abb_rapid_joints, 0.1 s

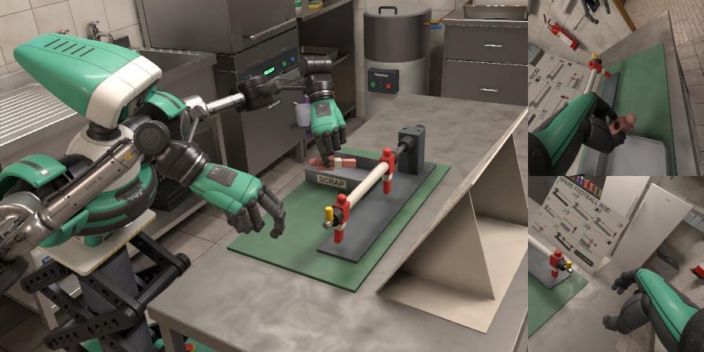R joints 123 56 -73 98 83 -77 43, 614 -193 179, 11 21 -97, 99 7 13, 50, tips 15 14 125, 24 79 125, 6 79 126, -10 40 66, -21 39 60. L joints 108 64 -66 98 106 -78 -28, 564 228 92, 10 4 -99, -46 89 -1, 9, tips 15 -29 124, 15 -61 126, 7 -45 63, -10 -42 56, -22 -42 51. Torso joints 118. Base. Camera 1001 -807 647, -45 76 -46, 88 46 -10
T_ROB_R: MoveAbsJ [122.9,56.0,-73.1,98.1,82.9,-76.9,43.1], vmax, fine, tool0;
T_ROB_R: g_MoveTo 49.6;
T_ROB_R: Set_thumb [15.3,14.4,124.8];
T_ROB_R: Set_index [24.2,79.2,125.3];
T_ROB_R: Set_middle [6.4,78.8,125.6];
T_ROB_R: Set_ring [-9.8,40.4,66.3];
T_ROB_R: Set_little [-21.4,39.4,59.7];
T_ROB_L: MoveAbsJ [108.1,63.6,-66.0,98.5,106.1,-77.7,-27.7], vmax, fine, tool0;
T_ROB_L: g_MoveTo 9.1;
T_ROB_L: Set_thumb [15.3,-29.2,124.0];
T_ROB_L: Set_index [15.5,-61.0,125.6];
T_ROB_L: Set_middle [6.9,-45.4,62.5];
T_ROB_L: Set_ring [-10.1,-42.3,56.1];
T_ROB_L: Set_little [-21.9,-41.8,50.8];
Set_torso [117.6];
Set_base [0.0,0.0,0.0];

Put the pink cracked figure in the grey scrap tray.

T_ROB_R: g_MoveTo 49.3;
T_ROB_R: Set_thumb [15.4,14.5,124.8];
T_ROB_R: Set_index [24.2,78.5,125.3];
T_ROB_R: Set_middle [6.4,78.1,125.6];
T_ROB_R: Set_ring [-9.9,40.5,65.9];
T_ROB_R: Set_little [-20.8,39.5,59.1];
T_ROB_L: MoveAbsJ [106.2,65.9,-64.0,94.2,110.6,-81.0,-43.7], vmax, fine, tool0;
T_ROB_L: g_MoveTo 0.0;
T_ROB_L: Set_thumb [16.3,-40.3,121.0];
T_ROB_L: Set_index [17.3,-49.6,122.1];
T_ROB_L: Set_middle [6.9,-44.9,62.9];
T_ROB_L: Set_ring [-10.6,-41.8,56.6];
T_ROB_L: Set_little [-21.2,-41.0,51.5];
Set_base [0.1,0.0,0.0];
